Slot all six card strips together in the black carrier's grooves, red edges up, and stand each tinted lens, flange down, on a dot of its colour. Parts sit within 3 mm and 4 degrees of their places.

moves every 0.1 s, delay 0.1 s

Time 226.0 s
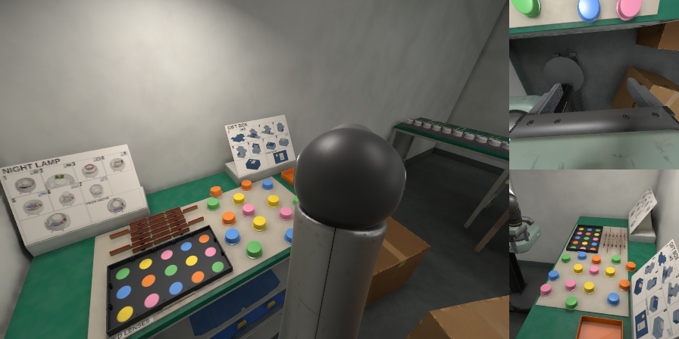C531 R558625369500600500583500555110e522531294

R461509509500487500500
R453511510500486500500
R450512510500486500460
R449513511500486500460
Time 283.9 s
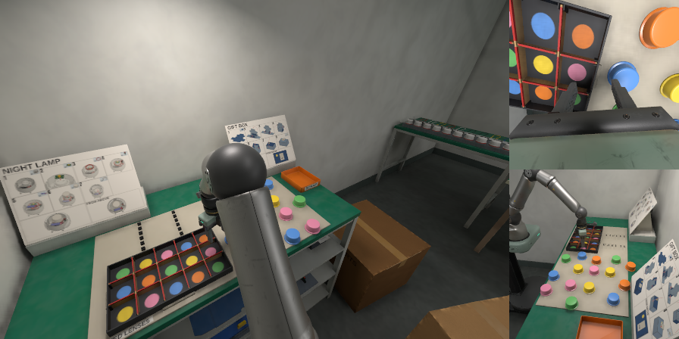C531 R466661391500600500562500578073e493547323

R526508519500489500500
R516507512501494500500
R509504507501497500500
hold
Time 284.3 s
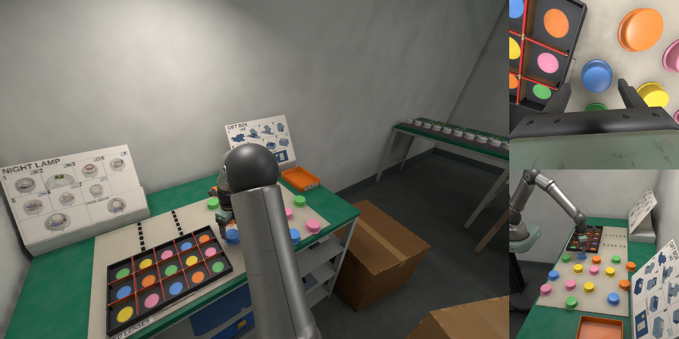C531 R476664398499600500550500587080e498550329

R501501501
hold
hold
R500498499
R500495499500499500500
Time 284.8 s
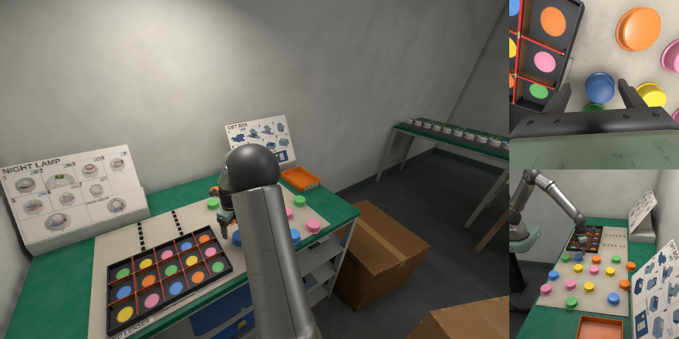C531 R477664398500600500550500587080e499550329

R503493500500494500500
R507494500500489500500
R513499499500486500500
R516505498500485500500
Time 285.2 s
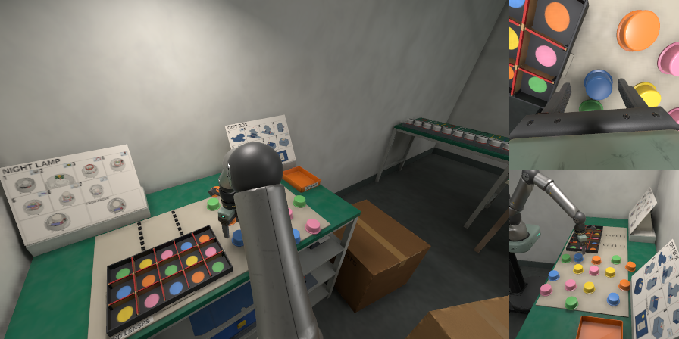C531 R479662398500600500539500592080e502549329

R513507498500488500500
R508505499500493500500
R504503499500497499500
hold
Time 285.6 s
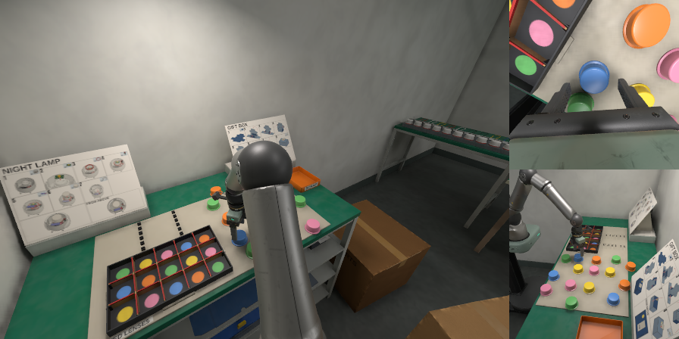C531 R484664398500600500524500597080e504549329

R500500500500500500500
hold
R500501500
R499506500
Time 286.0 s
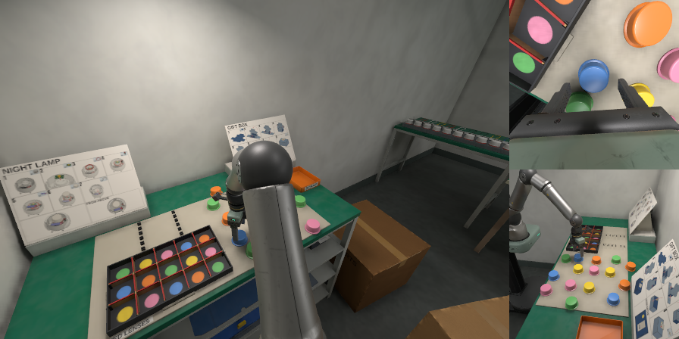C531 R484664397500600500524500597080e504549329

R499512500
R500514500
R500513500
R500509500
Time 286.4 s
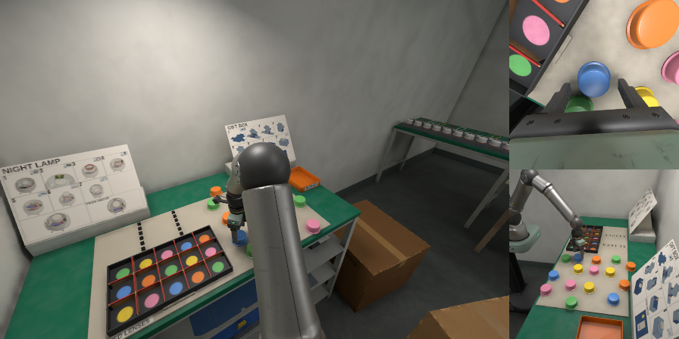C531 R484669397500600500524500597080e504552332

R500504500
hold
R500500500500500500473
hold
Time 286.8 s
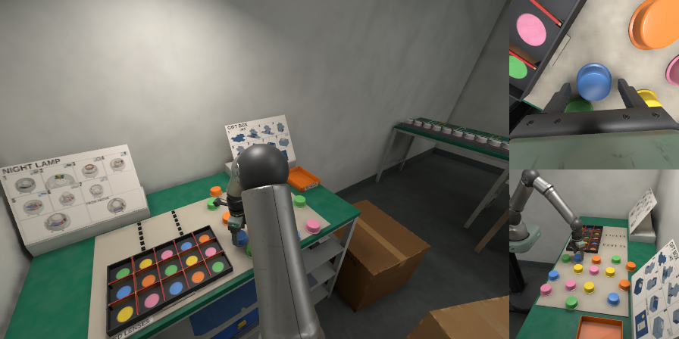C531 R484671397500600500524500597080e504552333

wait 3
R500500500500500500492
hold
hold
R500493500
R500484500
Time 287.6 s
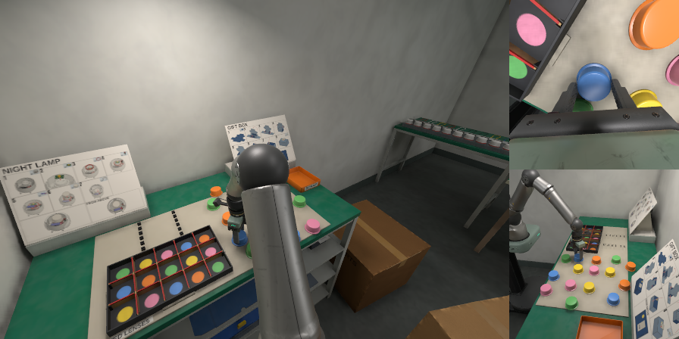C531 R484671397500600500524500597058e504552333

R497474499
R492470499
R481475497
R469485495
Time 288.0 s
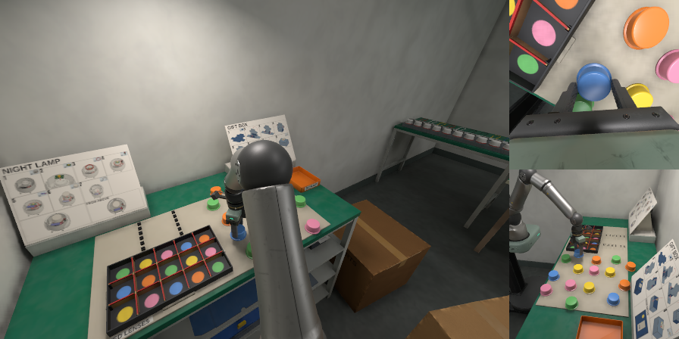C531 R481659397500600500524500597058e503547327

R458494493
R451499492
R448501492
R448500491
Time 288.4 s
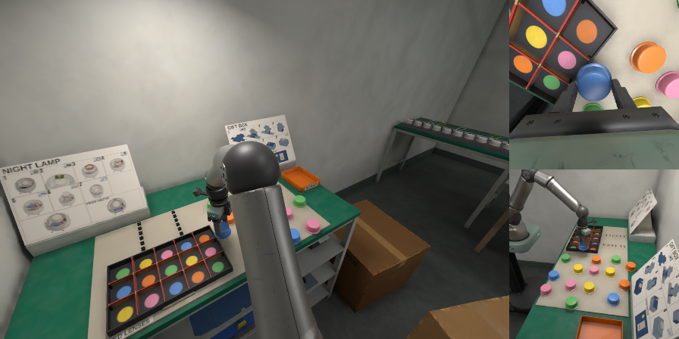C531 R462657394500600500524500597058e494549326

R448500491
R451501492
R459506494
R467509495
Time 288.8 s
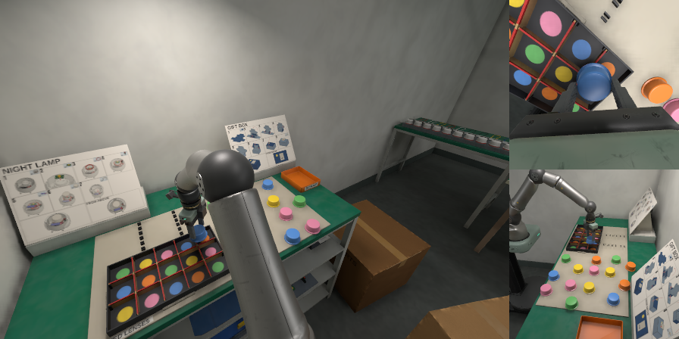C531 R440657390500600500524500597058e484554327

R478509496
R487506498
R495503499
R498501500
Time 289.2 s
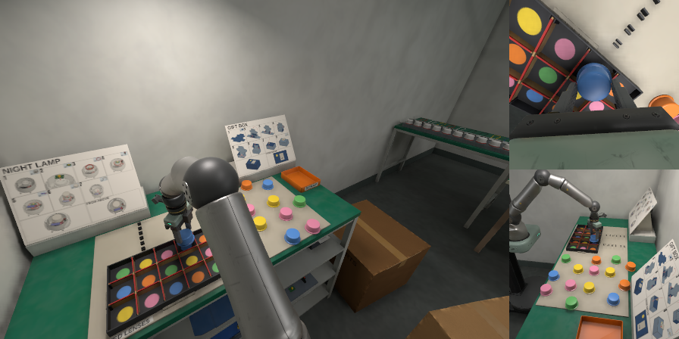C531 R432660389500600500524500597058e480557327

hold
hold
R500504500
R500509500
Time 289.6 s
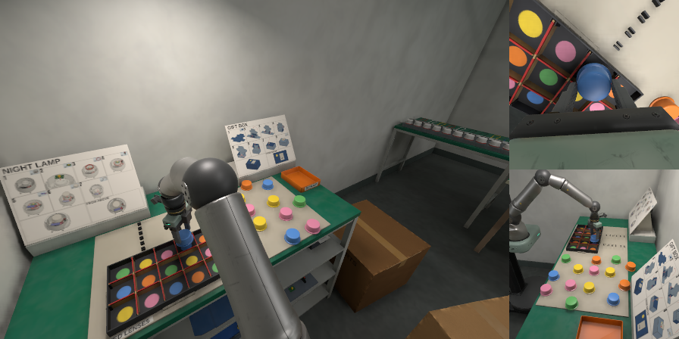C531 R431661389500600500524500597058e480557328

R500514500
R500517500
R500515500
R501511499
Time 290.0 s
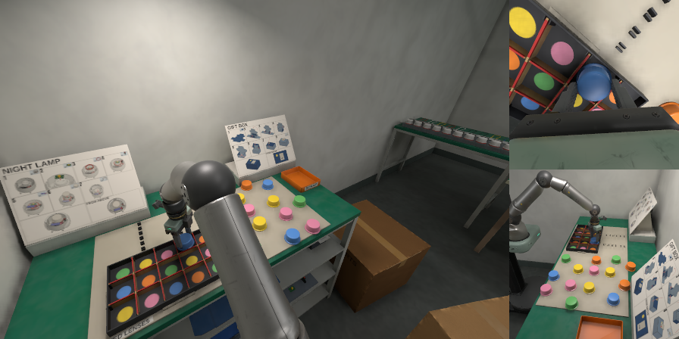C531 R431667389500600500524500597058e479559329

R501507499
R500504500
hold
R500500500
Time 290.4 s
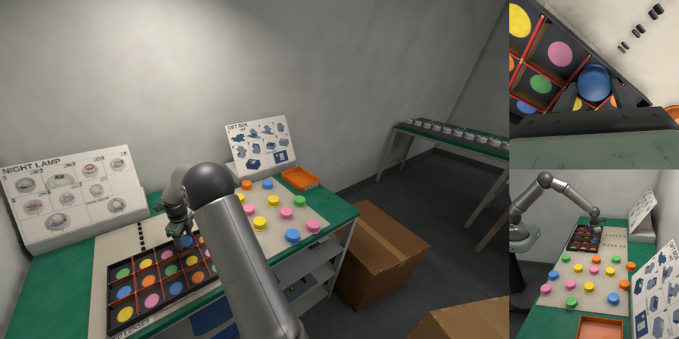C531 R431670388500600500524500597058e478560330

hold
hold
R500500500500500500510
R500500500500500500505
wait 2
R500497500
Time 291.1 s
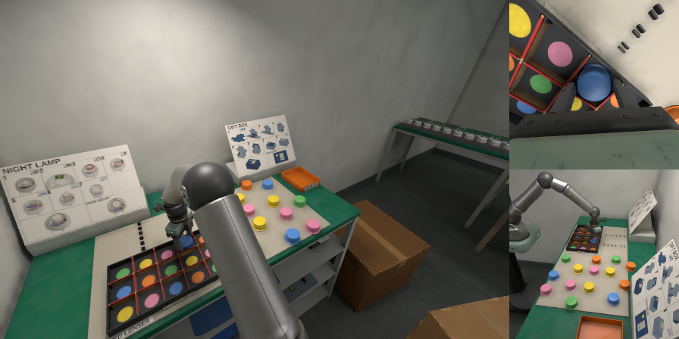C531 R431670388500600500524500597063e478560330

R500492500
R502485502
R506479505
R513481512
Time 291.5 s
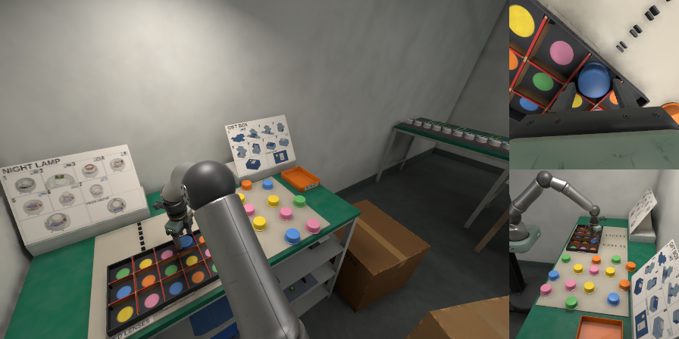C531 R431666389500600500524500597063e479559329

R522489521
R530497528500500500517
R534500531
R536500533
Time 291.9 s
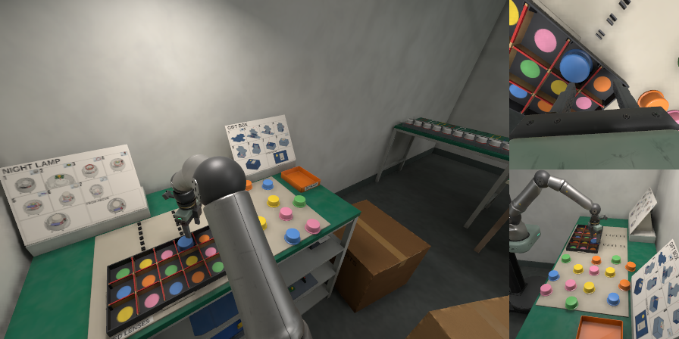C531 R443661399500600500524500597063e486559333

R537500534
R536501534
R535501533500500500500
R532503529
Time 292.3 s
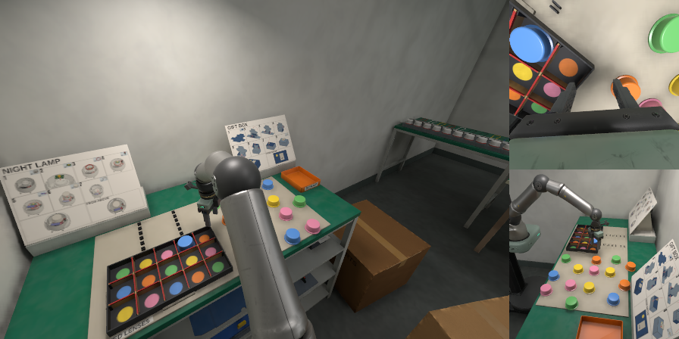C531 R459661414500600500524500597080e494564341

R527506524
R519507518
R512506511
R506504506
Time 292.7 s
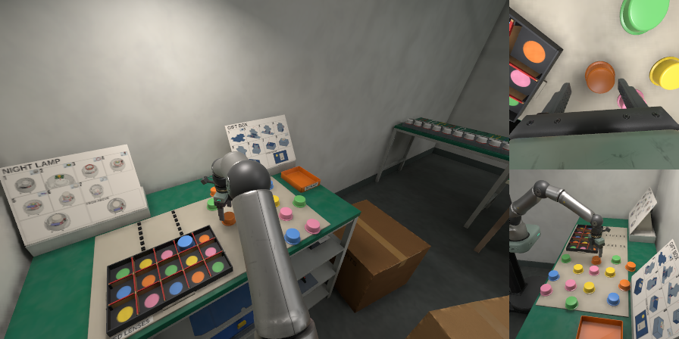C531 R469663424500600500524500597080e497569346

hold
hold
hold
R500506501
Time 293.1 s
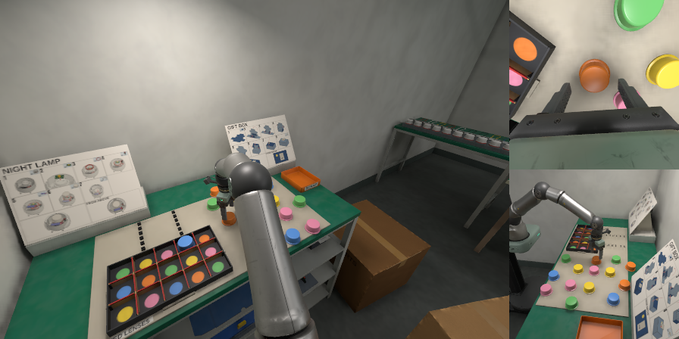C531 R470664425500600500524500597080e498569347

R500513501
R500515501
R499512500
R499508500
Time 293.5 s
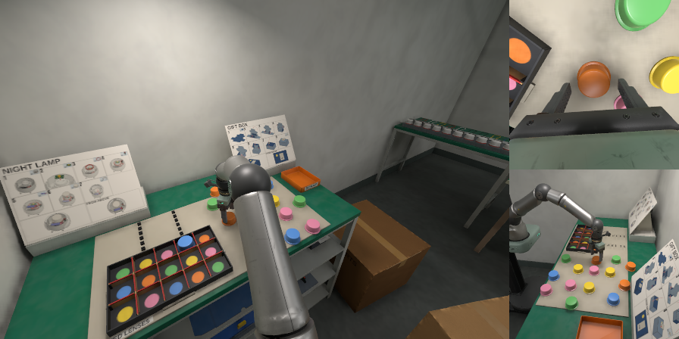C531 R470669425500600500524500597080e497571348

R500504500
hold
hold
R500500500500500500473
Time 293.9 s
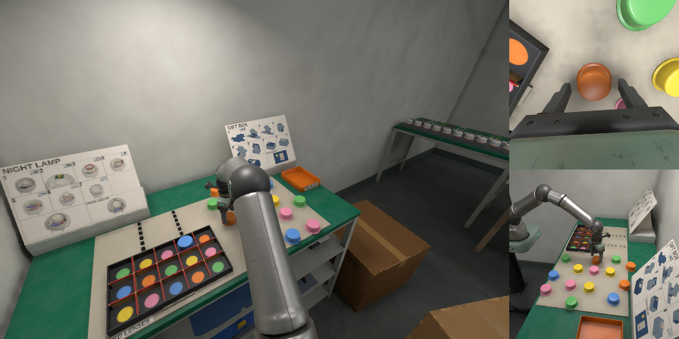C531 R470671425500600500524500597080e497572348

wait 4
R500500500500500500495
hold
hold
R500493500
R500485500
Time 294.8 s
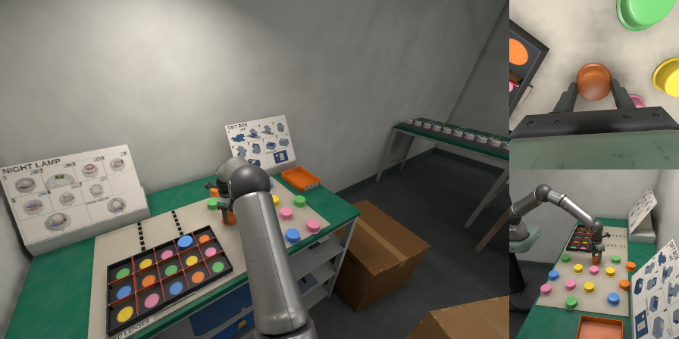C531 R470671425500600500524500597057e497572348

R498475498
R496469495
R489474488
R483485480
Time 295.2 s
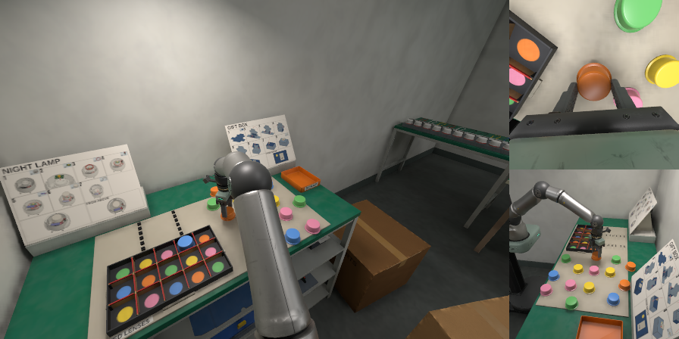C531 R469661424500600500524500597057e497567345

R477494473
R473498468
R472500467
R473502468
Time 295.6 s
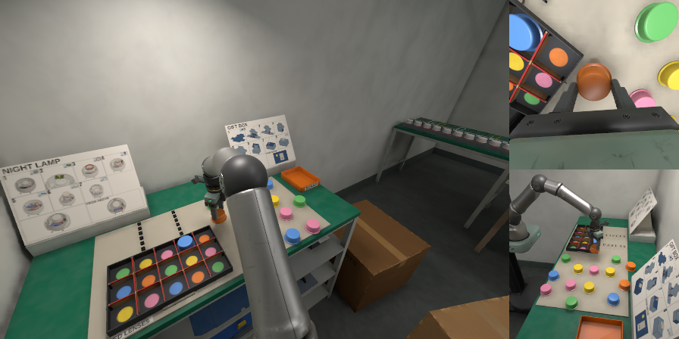C531 R458657411500600500524500597057e493558336

R477506473e487492487
R482509479e488496491
R488508486
R493506492
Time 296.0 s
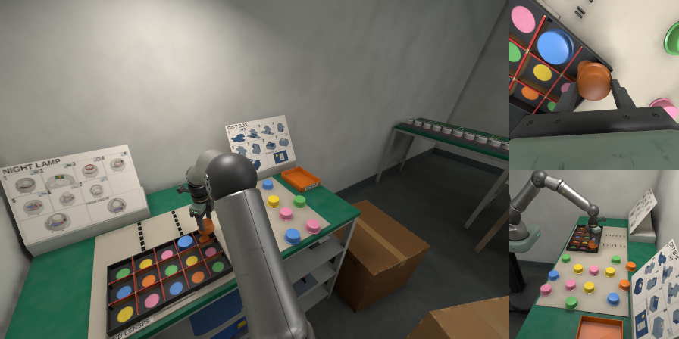C531 R449660400500600500524500597057e488556332

R496503496
hold
hold
hold
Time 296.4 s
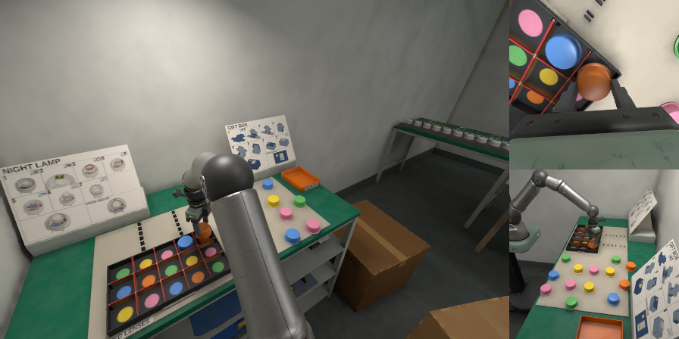C531 R447661398500600500524500597057e487556331

R500504500
R500509500
R500514501
R500517501
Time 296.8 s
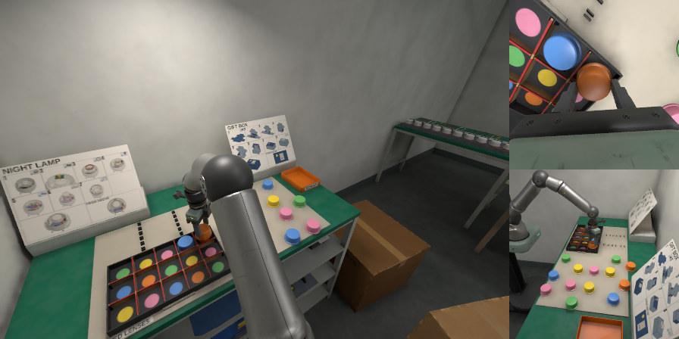C531 R447664398500600500524500597057e487558333

R500515500
R500511499
R500507499
R500504500
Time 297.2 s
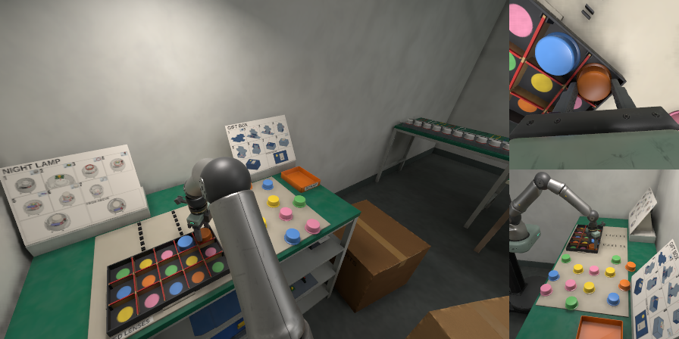C531 R447670398500600500524500597057e486560334

hold
hold
R500500500500500500510
R500500500500500500506
hold
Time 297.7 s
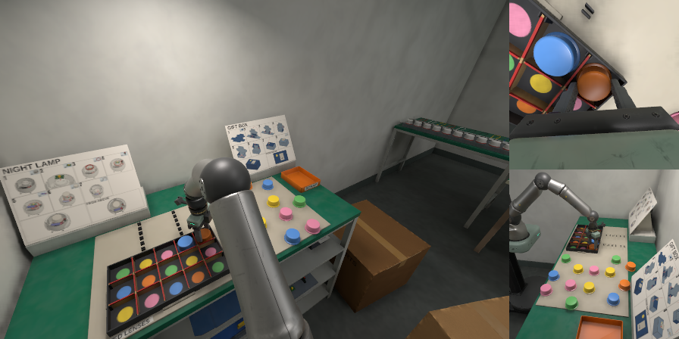C531 R447670398500600500524500597066e486560334

hold
R500499500
R500494500
R501488500
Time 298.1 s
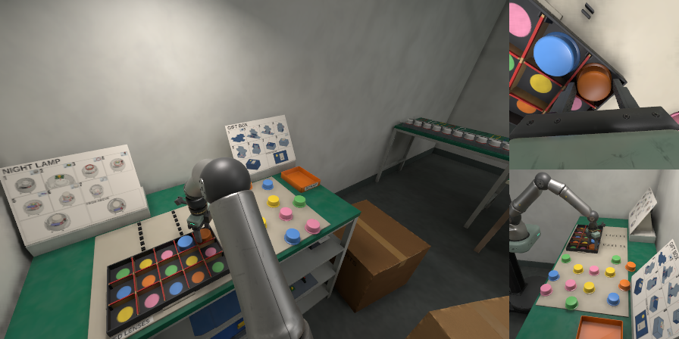C531 R447670398500600500524500597063e486560334

R505482498
R512480496
R524485493
R535494489500500500517
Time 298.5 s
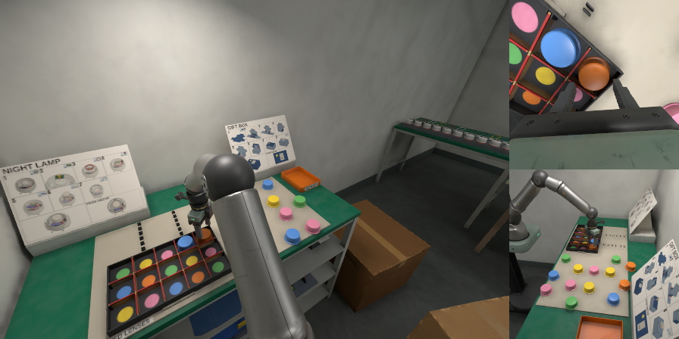C531 R451662397500600500524500597063e490554330

R543498487
R547499486
R549500485
R549500485
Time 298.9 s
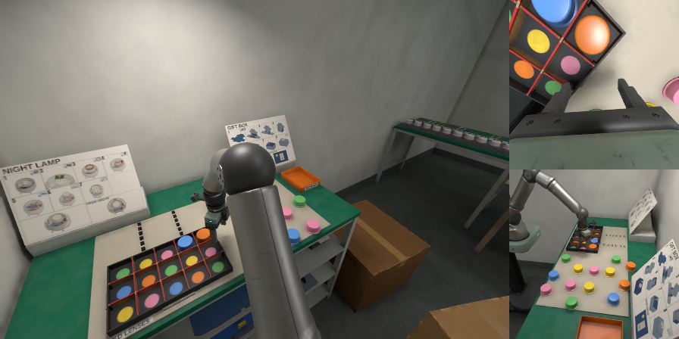C531 R468661392500600500524500597080e498548326

R548500485
R545501486
R539505488
R531508491
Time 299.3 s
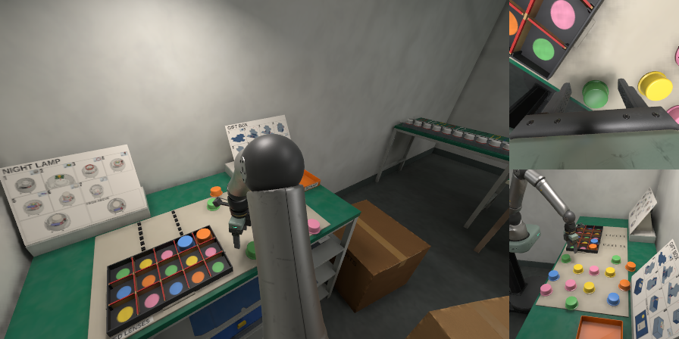C531 R489661385500600500524500597080e508542320

R520507494
R512504497
R505502498
hold
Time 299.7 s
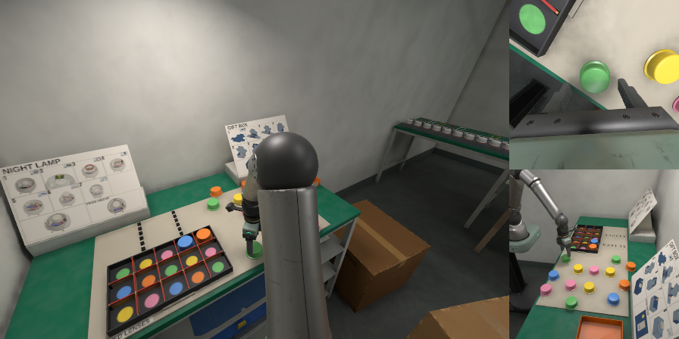C531 R499664382500600500524500597080e512541319

R500500500
hold
R500501501
R500507502
R500513502
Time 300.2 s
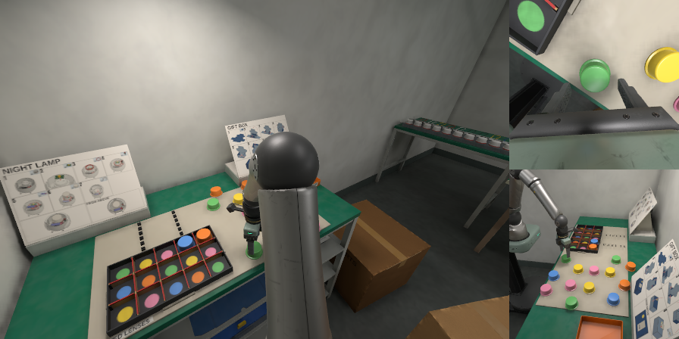C531 R500665383500600500524500597080e512542320

R500514501
R500513500
R500508500
R500504500
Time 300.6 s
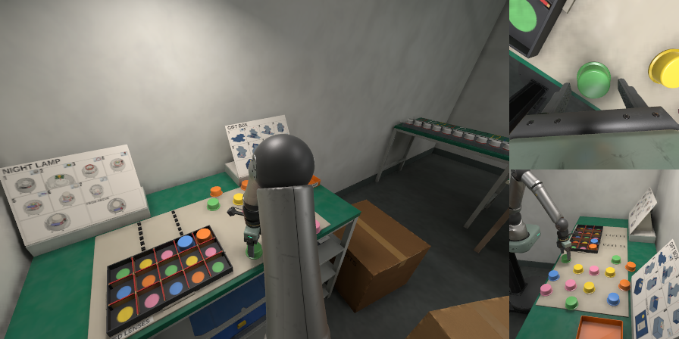C531 R500671383500600500524500597080e511544324

hold
hold
R500500500500500500473
hold
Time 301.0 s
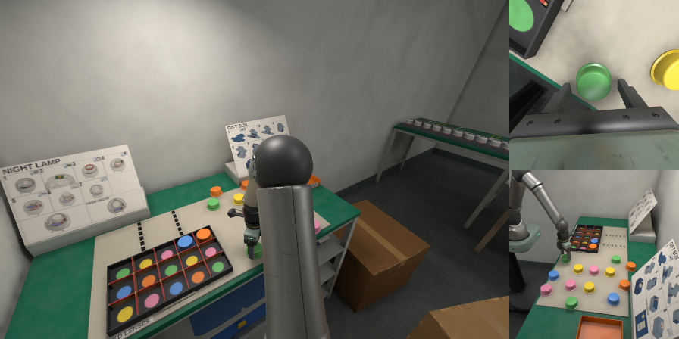C531 R500671383500600500524500597080e511544324

hold
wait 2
R499500500500500500494
hold
R500500500
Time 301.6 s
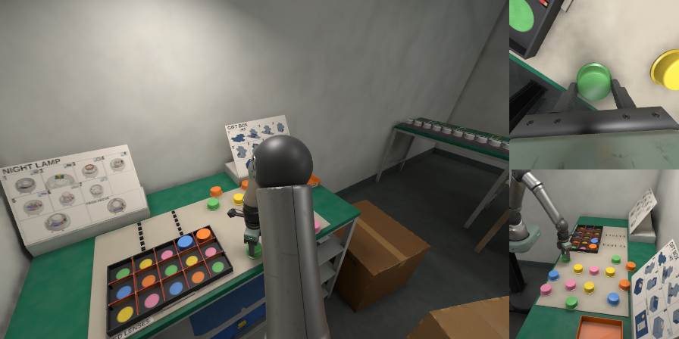C531 R500671383500600500524500597057e511544324

hold
R500499500
R500493500
R500485500
R498475499
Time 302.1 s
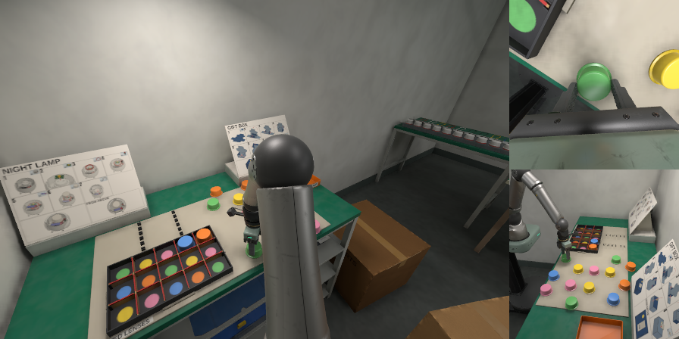C531 R500668383500600500524500597057e511543322

R494469497
R485475492
R475486487
R466494483
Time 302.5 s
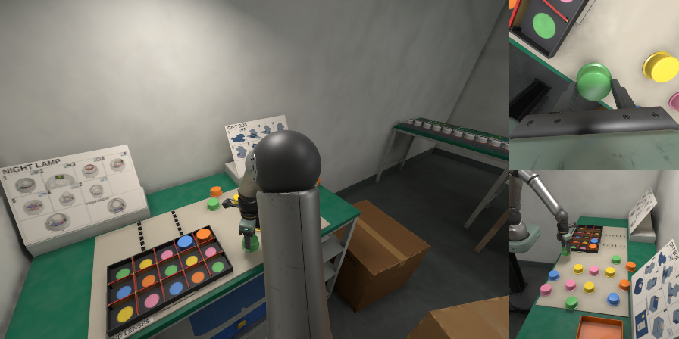C531 R493657379500600500524500597057e510538314

R461498480
R460500480
R461502480
R467506483
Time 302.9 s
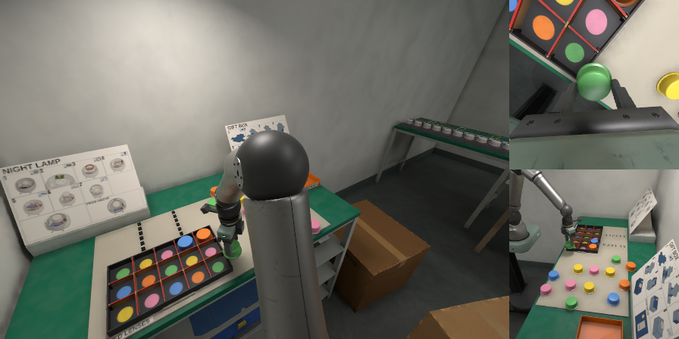C531 R478657372500600500524500597057e506537311

R474509487
R482509491
R489506494
hold
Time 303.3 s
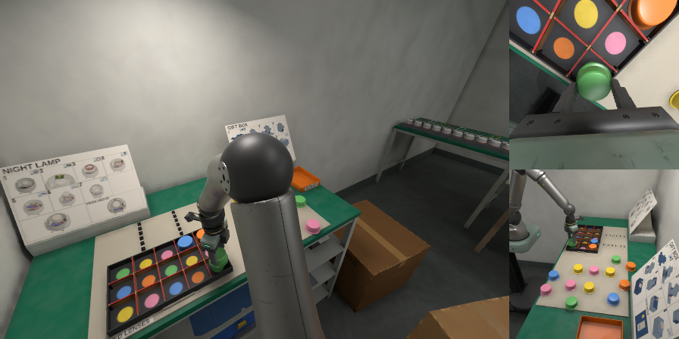C531 R467661366500600500524500597057e500538311

hold
R500500500
hold
R500501500
R500505500
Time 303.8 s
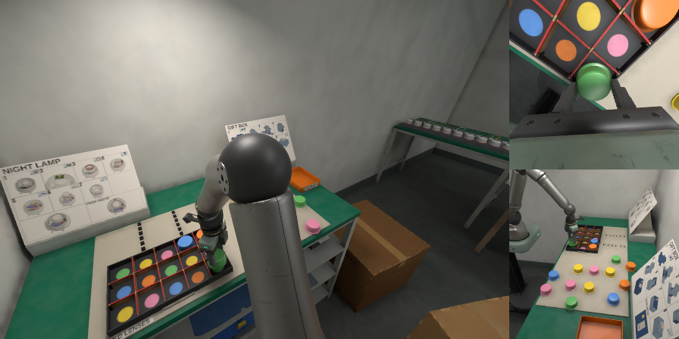C531 R467661366500600500524500597057e500538311

R500509500
R500514500
R500517500
R500515501
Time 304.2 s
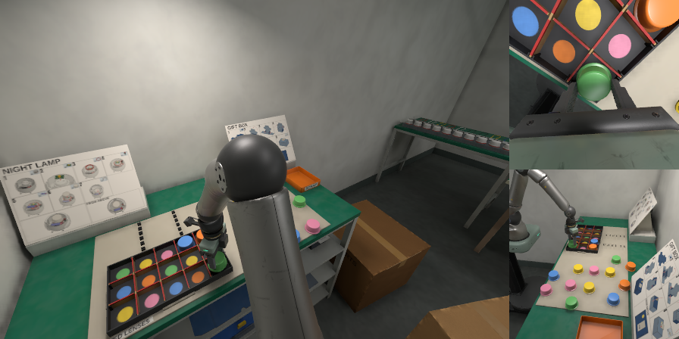C531 R467667366500600500524500597057e498541314

R500511501
R500507500
hold
R500501500
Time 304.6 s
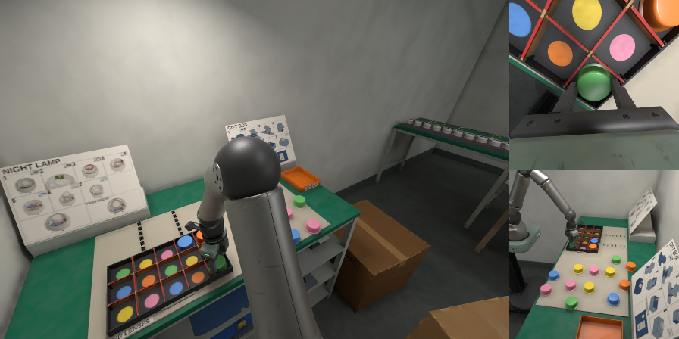C531 R467670366500600500524500597057e497542316

hold
hold
R500500500500500500510
R500500500500500500506
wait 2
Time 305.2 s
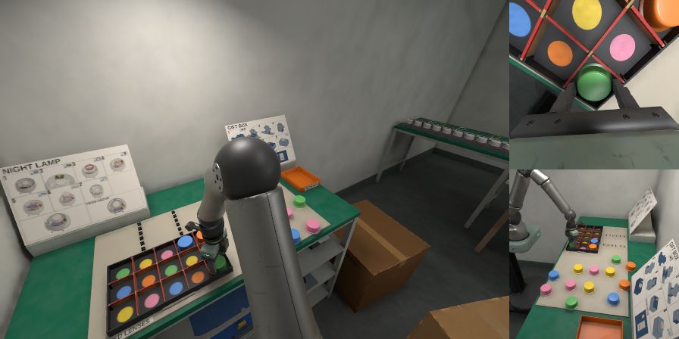C531 R467670366500600500524500597063e497542316

R500497500
R500492500
R501485502
R504479506
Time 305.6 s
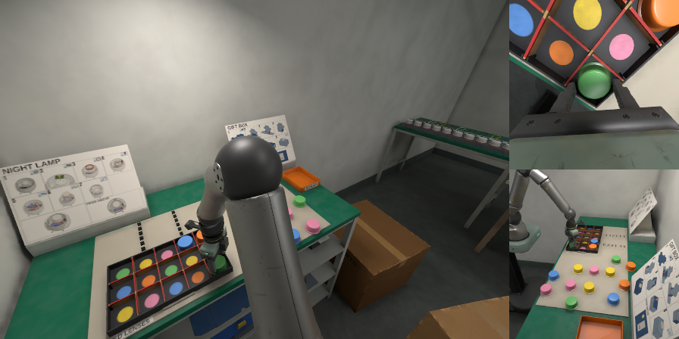C531 R467668366500600500524500597063e498541315

R511481514
R519490524
R525497533500500500517
R528499537
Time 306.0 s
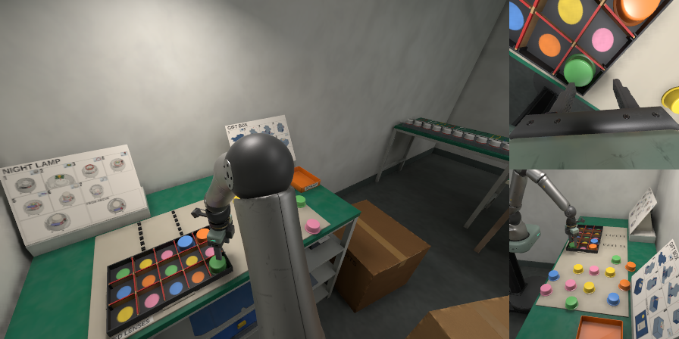C531 R475661376500600500524500597079e503541316

R530500538
R530500539500500500500
R530501539
R530501540
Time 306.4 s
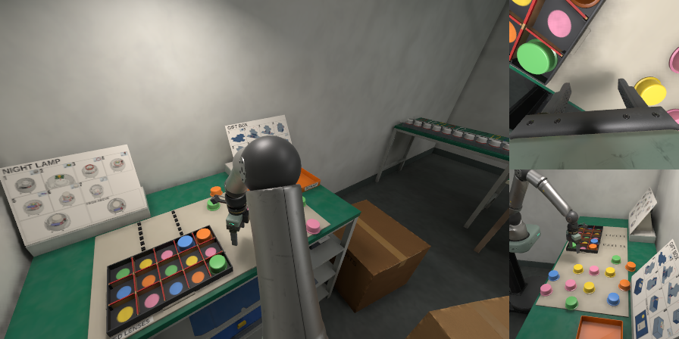C531 R486661392500600500524500597080e506544323

R530500539
R529500538
R526503534
R521507528
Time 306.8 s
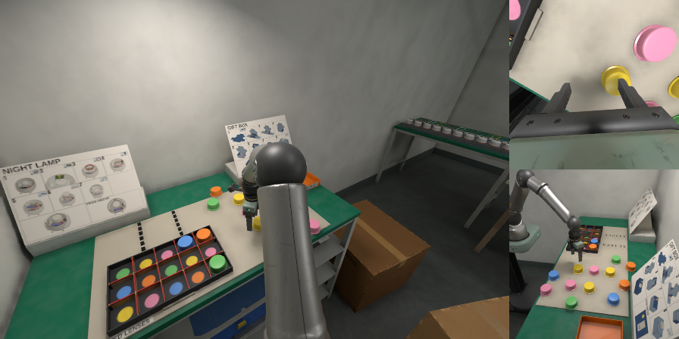C531 R499661409500600500524500597080e512552333

R516508520
R510506513
R505503507
hold
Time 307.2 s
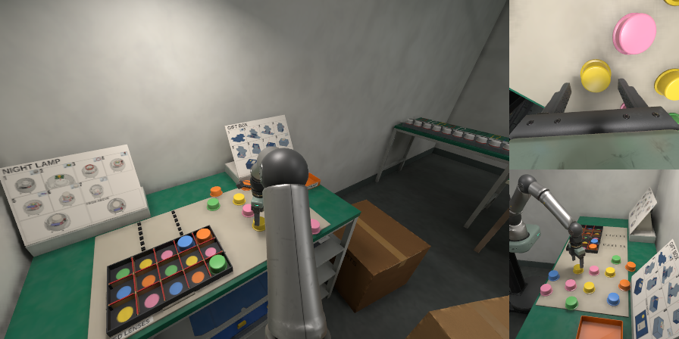C531 R506664417500600500524500597080e515558340

hold
hold
R499507501
R499513501
R500514501
